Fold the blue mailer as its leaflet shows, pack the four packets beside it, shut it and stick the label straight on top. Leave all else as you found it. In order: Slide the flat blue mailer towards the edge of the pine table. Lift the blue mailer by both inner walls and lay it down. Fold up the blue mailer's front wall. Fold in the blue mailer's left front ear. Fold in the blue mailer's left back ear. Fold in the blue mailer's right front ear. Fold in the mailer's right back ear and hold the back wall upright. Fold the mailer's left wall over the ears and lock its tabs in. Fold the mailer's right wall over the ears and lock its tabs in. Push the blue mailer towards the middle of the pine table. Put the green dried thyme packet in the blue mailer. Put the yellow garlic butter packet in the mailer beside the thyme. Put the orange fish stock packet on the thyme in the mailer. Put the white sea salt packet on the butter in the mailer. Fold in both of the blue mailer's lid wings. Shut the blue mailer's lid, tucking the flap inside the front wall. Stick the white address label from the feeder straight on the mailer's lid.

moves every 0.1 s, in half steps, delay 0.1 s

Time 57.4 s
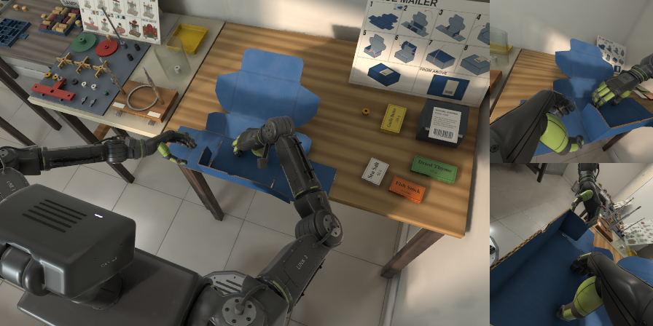C560 R473744391503600505407501537076t515501625i520592625m504592625r488593622l472594607e515703312 L421734393576558470461504408050t515486624i521421625m504421625r488420622l472418609e316673355

Ri500502500 L508504598512500497500
L508502598514500497500e545518531
L511502595514498497500
Ri500502500 L514504593514498497500
Rm500500501 L524506592514498497500
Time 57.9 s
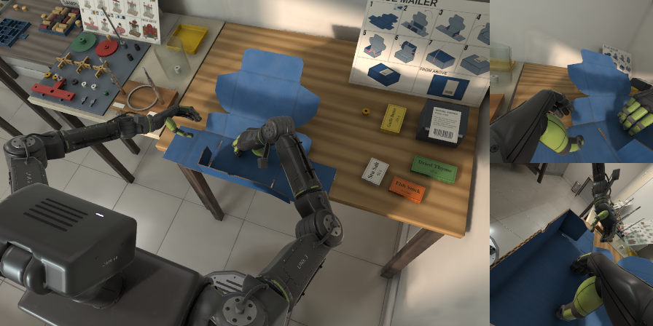C560 R473743391502600505407500537076t515501625i521592626m504592625r488593622l472594607e515703312 L423735423578558477461517410050t515486624i521421625m504421625r488420622l472418609e329677365

L535510592514498497500
L544516581512498497500
Ri501502499m499500500 L549520568512498497500
L539516547508498499500
L519508520
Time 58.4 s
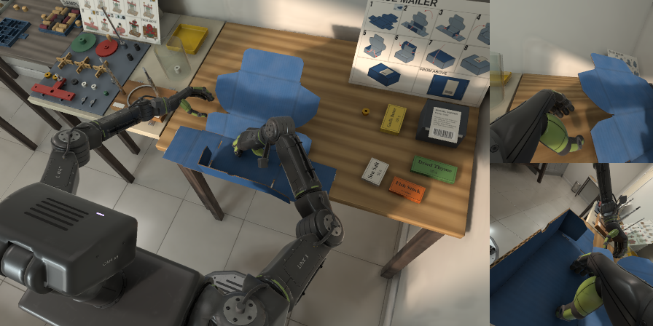C560 R473744391502600505407500537076t515501625i521592625m505592625r488593622l472594607e515703312 L434739446580558483462528412050t515486624i521421625m504421625r488420622l472418609e353686373

Ri500502500
hold
Rm498500501
hold
L507500497
Ri501501500 L532498483
